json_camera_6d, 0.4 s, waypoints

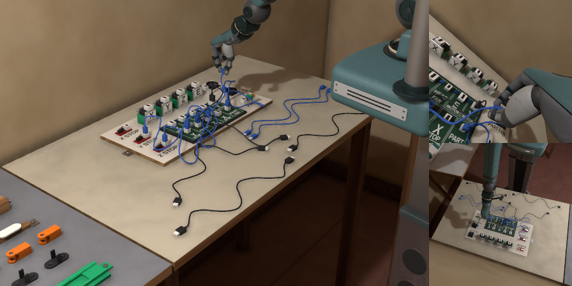R 25 -218 1866, 1 85 53, -71 -36 60, 2, tips 16 34 124, 17 57 125, 6 45 66. Base. Camera 867, -1 -87 -49
{"arm": {"position": [0.025, -0.218, 1.866], "rotation": [-0.704, 0.381, -0.600, -0.711, -0.363, 0.603], "gripper": 0.002, "thumb": [0.016, 0.034, 0.124], "index": [0.017, 0.057, 0.125], "middle": [0.006, 0.045, 0.066]}, "base": [0.000, 0.000, 0.000]}

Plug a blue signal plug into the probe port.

{"arm": {"position": [-0.041, -0.246, 1.934], "rotation": [-0.616, 0.489, -0.618, -0.786, -0.323, 0.528], "gripper": 0.000, "thumb": [0.018, 0.046, 0.120], "index": [0.018, 0.045, 0.121], "middle": [0.006, 0.045, 0.064]}, "base": [0.000, 0.000, 0.000]}
